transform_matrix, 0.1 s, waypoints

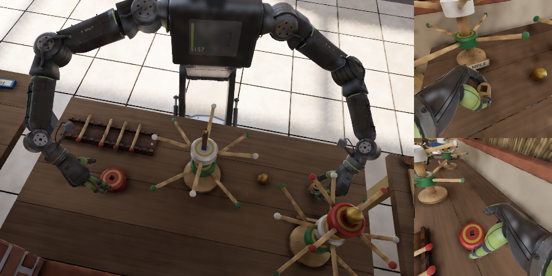R 455 -369 96, -27 43 -86, 84 54 1, 96, tips 15 -12 123, 24 106 124, 6 106 125, -10 40 66, -21 39 59. L 455 397 43, -13 -50 -86, -98 22 1, 29, tips 15 -23 125, 24 -66 125, 6 -68 125, -10 -40 66, -21 -39 59. Base. Camera 893 -44 1073, -52 3 -85, -2 100 5
right matrix: -0.463 0.845 -0.268 0.455 0.724 0.535 0.434 -0.369 0.510 0.007 -0.860 0.096; gripper: 0.096; thumb: 0.015 -0.012 0.123; index: 0.024 0.106 0.124; middle: 0.006 0.106 0.125; ring: -0.010 0.040 0.066; little: -0.021 0.039 0.059
left matrix: -0.181 -0.975 -0.125 0.455 -0.839 0.220 -0.498 0.397 0.514 0.015 -0.858 0.043; gripper: 0.029; thumb: 0.015 -0.023 0.125; index: 0.024 -0.066 0.125; middle: 0.006 -0.068 0.125; ring: -0.010 -0.040 0.066; little: -0.021 -0.039 0.059
base: 0.000 0.000 0.000

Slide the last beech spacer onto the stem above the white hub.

right matrix: -0.463 0.845 -0.269 0.455 0.724 0.535 0.435 -0.369 0.511 0.007 -0.860 0.096; gripper: 0.095; thumb: 0.015 -0.013 0.123; index: 0.024 0.105 0.124
left matrix: -0.181 -0.975 -0.126 0.454 -0.838 0.220 -0.499 0.397 0.514 0.015 -0.858 0.051; gripper: 0.013; thumb: 0.017 -0.045 0.119; index: 0.023 -0.055 0.122; middle: 0.006 -0.059 0.122; ring: -0.010 -0.040 0.061; little: -0.021 -0.039 0.056
